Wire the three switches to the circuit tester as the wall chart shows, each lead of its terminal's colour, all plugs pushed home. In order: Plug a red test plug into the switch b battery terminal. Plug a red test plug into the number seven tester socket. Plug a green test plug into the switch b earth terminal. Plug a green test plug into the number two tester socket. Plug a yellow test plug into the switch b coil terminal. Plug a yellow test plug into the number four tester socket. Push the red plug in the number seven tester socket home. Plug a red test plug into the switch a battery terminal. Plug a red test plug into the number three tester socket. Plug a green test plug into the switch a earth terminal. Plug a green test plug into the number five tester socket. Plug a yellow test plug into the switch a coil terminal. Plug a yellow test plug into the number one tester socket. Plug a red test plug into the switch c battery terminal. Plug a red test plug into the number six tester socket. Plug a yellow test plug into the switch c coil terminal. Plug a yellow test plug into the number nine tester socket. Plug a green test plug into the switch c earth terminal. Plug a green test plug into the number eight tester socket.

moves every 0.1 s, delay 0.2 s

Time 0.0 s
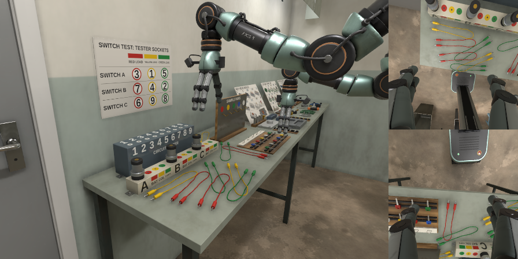C516 R597566484500600500451500413126t500425646i512574647m488574647e664519443 L509530421500600500549500587126t500575645i512426647m488426647e574499383

R501499500 L501499499
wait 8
L501500498500501500500t500499500i500501500m500501500
R501497502501500501500 L498503490501505501500t500491500i500509500m500509500
R502493505 L494508479502510501500t500488500i500512500m500512500
R503488510503500502500 L491512468502515501500t500489500i500511500m500511500
R503484515504500504500 L489515461502518501500t500492500i500511500m500511500
R504479519506500505500 L488517454502522501500t500494500i500511500m500511500
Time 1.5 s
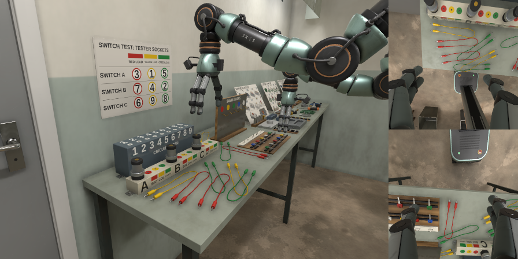C516 R597563488498600503451501413126t500425646i512574647m488574647e665519445 L506534412499600502563499578106t500562646i512439647m488439647e573501376

R505475522507500505500 L487517449502525500500t500494500i500511500m500511500
R505471522507500506500 L488516446502526499500t500494500i500511500m500511500
R506468523507499506500 L489515443501527498500t500493500i500511496m500511496
R507466521508499506500 L490513441500527497500t500492499i500511491m500511491
R507466519508498506500 L492511442499527496500t500492500i500513485m500513485
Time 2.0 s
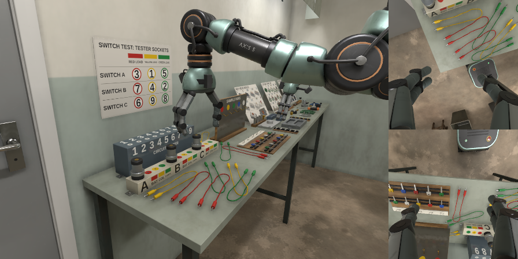C516 R600548500488598515451507413126t500425646i512574647m488574647e671520453 L498544384503600505591495540078t500553646i512457645m488457645e568503351

R507466517508497506500 L493510442499527495500t500491496i500511488m500511488
R507465515508497506500 L494509442499527495500t500491493i500511493m500511493
R507468511508497506500 L495508445499526496500t500491489i500510497m500510497
R507471509507497505500 L496507448498524496500t500488487i500511499m500511499
R507475506506497504500 L497506455499521496500t500490491i500511500m500511500
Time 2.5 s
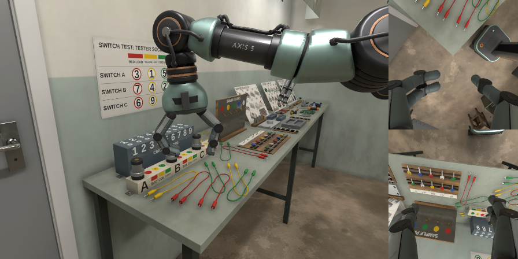C516 R602532507477593527454514412126t500425646i512574647m488574647e677520462 L494549356512599500599488497048t500539639i512474631m488474631e564497333

R506479504505498503500 L498504463499517497500t500492495i500505500m500505500
R505485503503499502500 L499503471499514498500t500494499i500505500m500505500
R504490502502499502500 L500502477499511499500t500495500
R502495501501499501500 L500500487500506500500t500491500
L501499496500502500500t500493500
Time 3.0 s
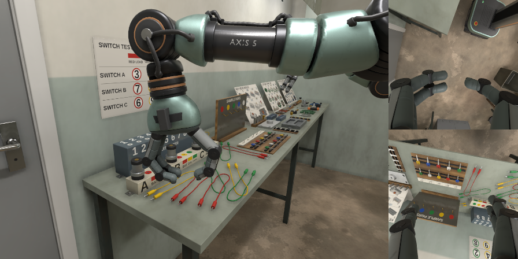C516 R604522509471589534456519412126t500425646i512574647m488574647e680519467 L492552336516598494593483467024t500525630i512484631m488484631e561493327

Lt500494500
R502500501 L502499501t500495500
Lt500498499i500502499m500502499
Lt500498500i500500499m500500499
Lt500499500i500499500m500499500
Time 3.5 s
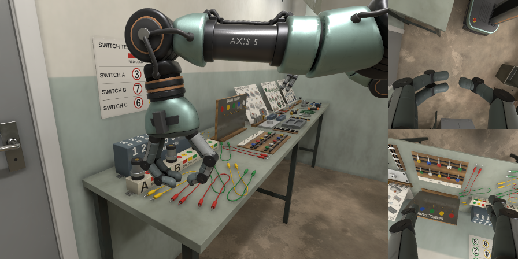C516 R604522509471589534457519412126t500425646i512574647m488574647e680519468 L492552336517598494593482466014t500517629i512486630m488486630e561492327

Li500499500m500499500
R502499500 L502498500i500500501m500500501
hold
L502498500
R502499500
L502498500
hold
R502501501 L502500500
R502506501e500507501 L501505500e499506502
R502513500e498515500 L501513501e499514502
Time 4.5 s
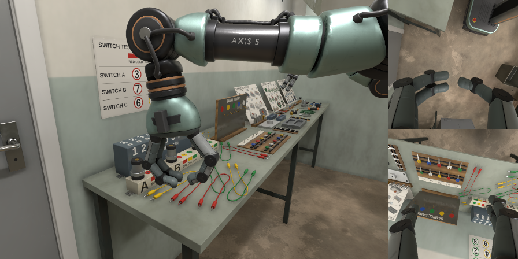C516 R605522509471589534457519412126t500425646i512574647m488574647e681519468 L492552336516598494593482467014t500516630i512485631m488485631e562493326

R501521500e499521498 L501520501e499520502
R501525500e501521497 L501524500e499521503
R501525500e502521497 L501524500e499521503
R502522500e500521499 L502521500e499521502
R502519501e499521500 L502518500e499521501
